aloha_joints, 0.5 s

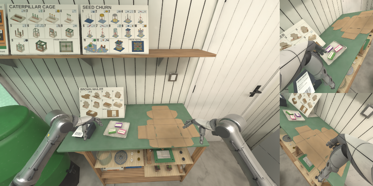R joints 8 38 1 126 54 -87 9, 529 -320 162, -7 16 -99, 91 42 0, 104, tips 9 -10 133, 25 112 135, 6 113 135, -11 113 131. L joints 8 38 0 126 54 -88 9, 528 321 161, -8 -15 -99, -91 42 0, 104, tips 9 10 133, 25 -112 135, 6 -113 135, -11 -113 131. Torso joints 858. Base. Head 2 33. Camera 143 4 718, 84 3 -54, 3 -100 0
[0.147, 0.660, 0.006, 2.207, 0.937, -1.531, 0.156, 1.00, 0.009, 0.010, 0.133, 0.025, -0.112, 0.135, 0.006, -0.113, 0.135, -0.011, -0.113, 0.131, 0.146, 0.659, 0.010, 2.205, 0.940, -1.526, 0.149, 1.00, 0.009, -0.010, 0.133, 0.025, 0.112, 0.135, 0.006, 0.113, 0.135, -0.011, 0.113, 0.131, 0.858, 0.000, 0.000, 0.000, 0.034, 0.571]

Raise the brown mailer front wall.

[0.145, 0.661, 0.008, 2.207, 0.938, -1.531, 0.155, 1.00, 0.009, 0.010, 0.133, 0.025, -0.112, 0.135, 0.006, -0.113, 0.135, -0.011, -0.113, 0.131, 0.146, 0.659, 0.010, 2.207, 0.939, -1.527, 0.151, 1.00, 0.009, -0.010, 0.133, 0.025, 0.112, 0.135, 0.007, 0.113, 0.135, -0.011, 0.113, 0.131, 0.858, 0.027, -0.145, 0.039, 0.034, 0.571]
